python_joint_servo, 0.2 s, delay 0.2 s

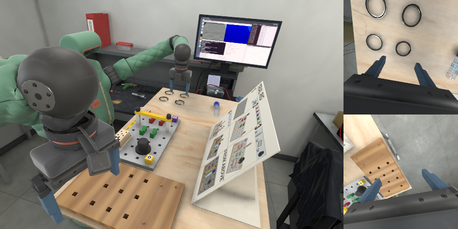R joints -8 116 25 88 115 -105 27, 627 -684 1277, 0 0 -100, -31 -95 0, 110. L joints 120 38 -94 114 -63 93 -18, 625 67 1162, 0 -1 -100, 100 -6 0, 78. Torso joints 553. Base. Camera 817 -861 1581, -20 83 -52, 96 27 6
right.servo_j([-0.148, 2.021, 0.441, 1.534, 2.016, -1.831, 0.470])
right.gripper.move(0.110)
left.servo_j([2.095, 0.661, -1.644, 1.984, -1.101, 1.624, -0.306])
left.gripper.move(0.078)
torso.move(0.553)
base.move(0.000, 0.000, 0.000)

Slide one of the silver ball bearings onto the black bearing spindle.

right.servo_j([-0.148, 2.020, 0.440, 1.532, 2.015, -1.832, 0.468])
left.servo_j([2.062, 0.696, -1.671, 2.016, -1.149, 1.600, -0.320])
